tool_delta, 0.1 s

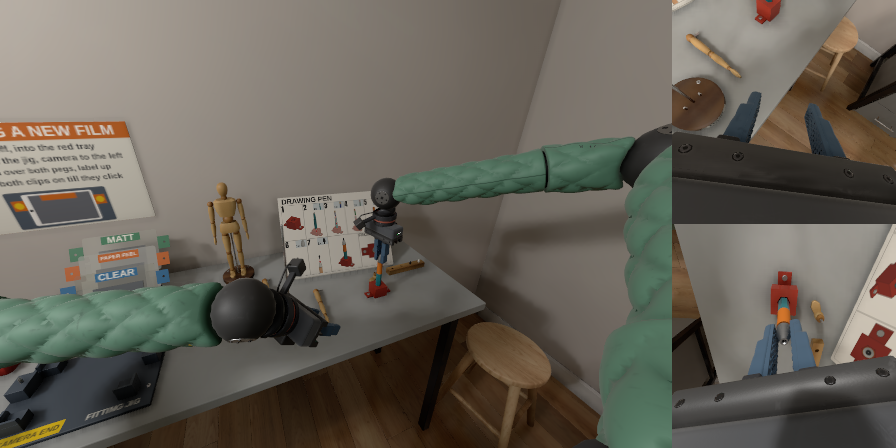R 141 416 661, 0 100 0, -61 0 79, 15. L -26 398 384, 51 67 54, 73 0 -68, 51. Camera 555, 0 41 91, 100 0 0

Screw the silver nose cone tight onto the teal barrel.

R500499500500500557485 L500500500500500500500
